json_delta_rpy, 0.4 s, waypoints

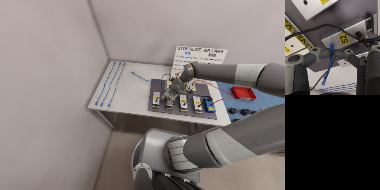R 478 41 903, 6 18 -98, -90 43 2, 4, tips 0 -16 159, 30 103 173, 0 12 160, -30 94 176. Base. Head 13 57. Camera 8 173 1546, 53 12 -84, 22 -98 0

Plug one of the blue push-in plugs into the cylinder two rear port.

{"arm": {"position": {"x": -3.1, "y": -2.8, "z": -9.6}, "rotation": {"roll": -0.8, "pitch": 0.3, "yaw": -0.3}, "grip": 0.00, "thumb": {"thumb_x": 0.0, "thumb_y": 18.9, "thumb_z": -13.6}, "index": {"index_x": 0.0, "index_y": 4.0, "index_z": -2.4}, "middle": {"middle_x": 0.0, "middle_y": -28.5, "middle_z": -20.6}, "ring": {"ring_x": 0.0, "ring_y": 0.9, "ring_z": 0.1}}}
